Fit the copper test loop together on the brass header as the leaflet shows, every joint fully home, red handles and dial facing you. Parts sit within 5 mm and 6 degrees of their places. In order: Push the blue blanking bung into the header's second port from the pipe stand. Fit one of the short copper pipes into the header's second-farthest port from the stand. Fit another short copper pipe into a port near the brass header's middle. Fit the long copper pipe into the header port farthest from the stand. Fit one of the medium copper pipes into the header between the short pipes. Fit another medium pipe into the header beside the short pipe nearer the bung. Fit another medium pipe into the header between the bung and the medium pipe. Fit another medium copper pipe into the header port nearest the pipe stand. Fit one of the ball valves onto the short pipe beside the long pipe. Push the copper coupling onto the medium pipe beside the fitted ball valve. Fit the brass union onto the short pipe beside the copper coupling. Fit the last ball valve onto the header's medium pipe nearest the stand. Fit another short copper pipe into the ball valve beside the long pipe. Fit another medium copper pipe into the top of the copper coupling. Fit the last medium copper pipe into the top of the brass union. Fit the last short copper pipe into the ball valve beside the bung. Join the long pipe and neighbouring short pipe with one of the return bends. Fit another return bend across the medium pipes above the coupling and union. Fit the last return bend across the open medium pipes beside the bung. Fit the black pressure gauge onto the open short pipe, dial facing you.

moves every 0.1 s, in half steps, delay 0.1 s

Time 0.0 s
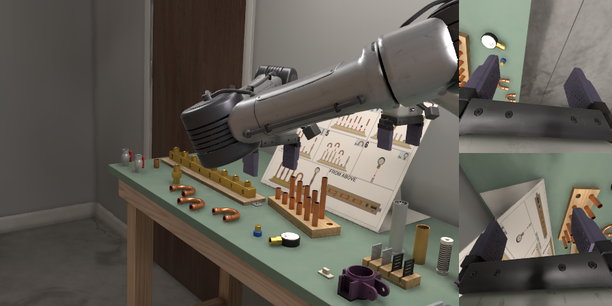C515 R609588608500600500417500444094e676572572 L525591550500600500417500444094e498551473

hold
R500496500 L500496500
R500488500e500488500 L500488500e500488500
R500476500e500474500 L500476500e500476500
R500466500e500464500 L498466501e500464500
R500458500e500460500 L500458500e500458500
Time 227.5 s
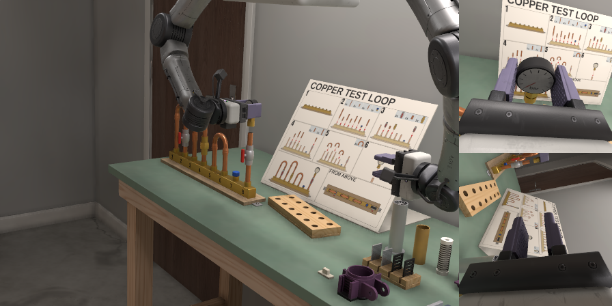C515 R586589566443500582500400500026e594522484 L521580664583499556556500417049e458532700

L500520500
L500516500e510510497
L500514500
L500514500
L500516500
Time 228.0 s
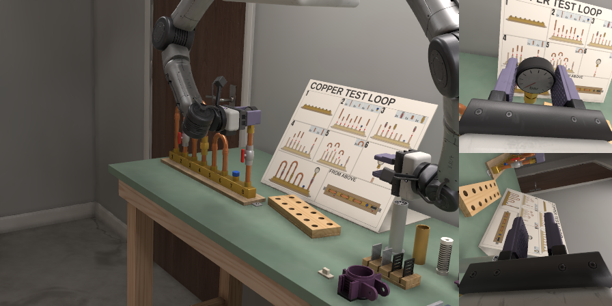C515 R586588566443500582500400500026e594522484 L521584664583499556556500417049e460534698

L500516500
L500516500
L500514500
L500508500
hold
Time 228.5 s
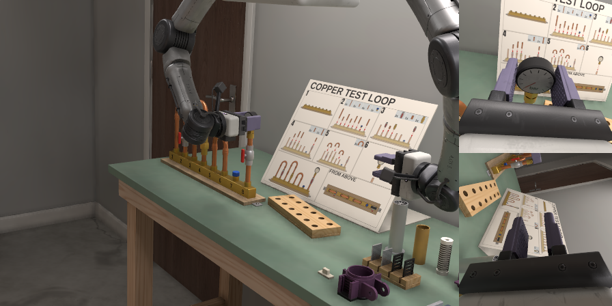C515 R586589567443500582500400500026e594522484 L521587664583498556556500417049e460536697

hold
L500500500500500500500
hold
hold
hold
L500500500
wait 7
L500500500500500500513
hold
hold
hold
hold
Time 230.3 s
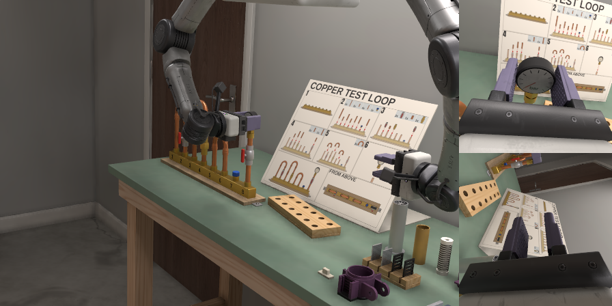C515 R586589566443500582500400500026e594522484 L521587664583498556556500417057e460536697

hold
L499500498
L485504490
L469506479e481500479
L457504470498500501500e468496470
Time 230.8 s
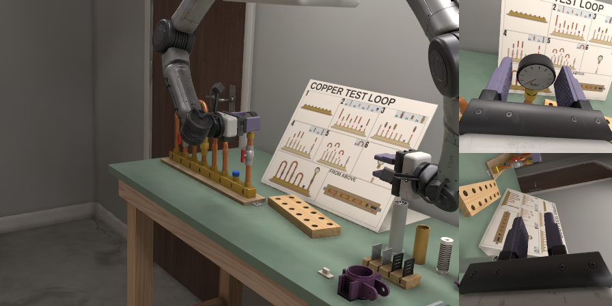C515 R586589566443500582500400500026e594522484 L517588662583498556556500417062e458536695

L450500467e463492464
L449486465e457484467
L446470464e453476472
L446456464e451470476
L450452467e452466477
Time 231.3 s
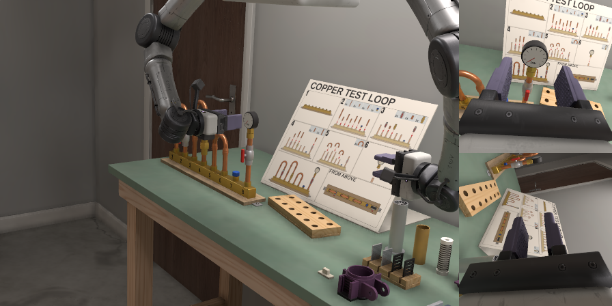C515 R586589566443500582500400500026e594522484 L503582652583499556556499417062e446530687

L461460474e460470479
L474472483e474480487
L488486491
hold
hold
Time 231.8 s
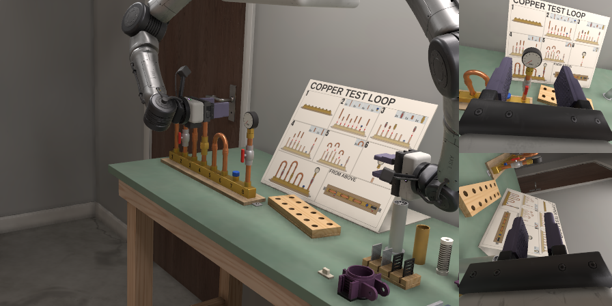C515 R586588566443500582500400500026e594522484 L497576648583499556556499417062e440526684

hold
hold
hold
hold
hold
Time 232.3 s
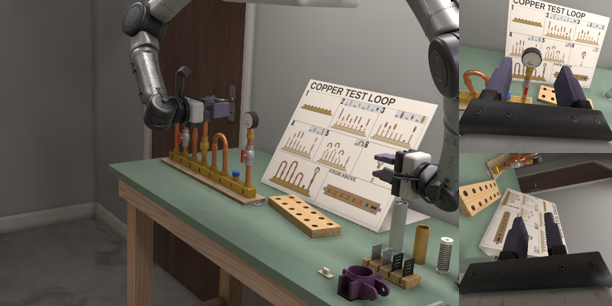C515 R586589566443500582500400500026e594522484 L497576648583499556556499417062e440526684

hold
hold
hold
hold
hold
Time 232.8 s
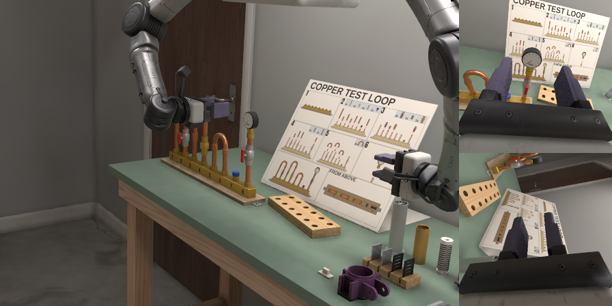C515 R586589566443500582500400500026e594522484 L497576648583499556556499417062e440526684

done
